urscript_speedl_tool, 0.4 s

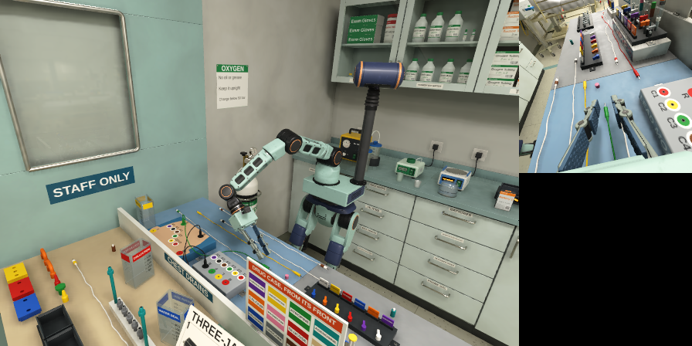R 37 696 942, 54 66 -52, -68 -2 -73, 28. Base. Camera 1621, 1 36 93, 100 -3 0

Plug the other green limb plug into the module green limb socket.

speedl(in_tool([-0.012, 0.001, 0.012, 0.01, 0.03, 0.04]), a=5)
rq_move(204)
set_base([0.000, 0.000, 0.000])
